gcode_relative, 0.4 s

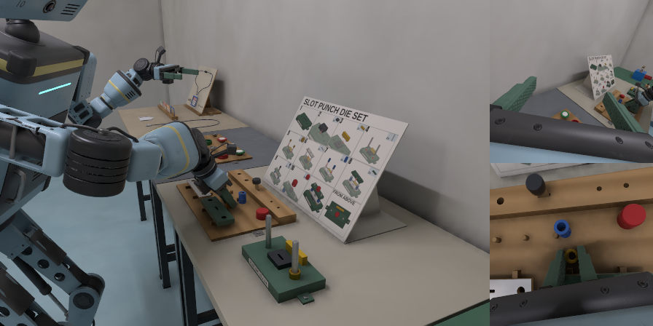R 577 -15 825, 45 25 -86, 49 -87 0, 21. L 421 552 1109, 89 -44 -7, -44 -90 -4, 110. Camera 596 -922 1260, 3 94 -34, 100 -4 -2

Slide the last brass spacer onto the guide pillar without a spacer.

T1 G91 G1 X7.9 Y-22.0 Z38.1 A0.0 B0.0 C-1.7 S0.0
